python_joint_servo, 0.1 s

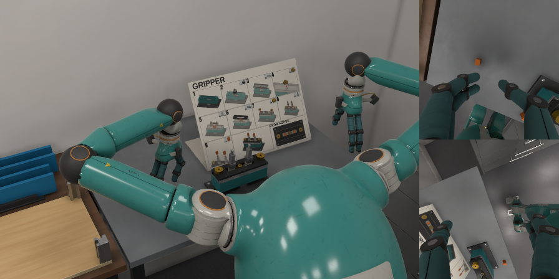R joints 101 109 -38 131 124 -103 -114, 336 -313 188, -1 0 -100, -98 18 1, 126, tips 0 -75 146, 12 74 147, -12 74 147. L joints 123 84 -76 125 -73 94 6, 417 231 104, -2 7 -100, 47 -88 -7, 32, tips 0 25 145, 12 -24 147, -12 -24 147. Torso joints 345. Base. Camera -696 543 1060, 76 -30 -57, -37 -93 0
right.servo_j([1.757, 1.905, -0.659, 2.279, 2.162, -1.792, -1.990])
right.gripper.move(0.126)
right.move_thumb(0.000, -0.075, 0.146)
right.move_index(0.012, 0.074, 0.147)
right.move_middle(-0.012, 0.074, 0.147)
left.servo_j([2.140, 1.471, -1.324, 2.179, -1.274, 1.637, 0.111])
left.gripper.move(0.032)
left.move_thumb(0.000, 0.025, 0.145)
left.move_index(0.012, -0.024, 0.147)
left.move_middle(-0.012, -0.024, 0.147)
torso.move(0.345)
base.move(0.000, 0.000, 0.000)

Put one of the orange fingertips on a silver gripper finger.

right.servo_j([1.755, 1.905, -0.660, 2.279, 2.160, -1.792, -1.991])
left.servo_j([2.076, 1.572, -1.380, 2.192, -1.320, 1.563, 0.251])
left.move_thumb(0.000, 0.024, 0.145)
left.move_middle(-0.012, -0.024, 0.146)
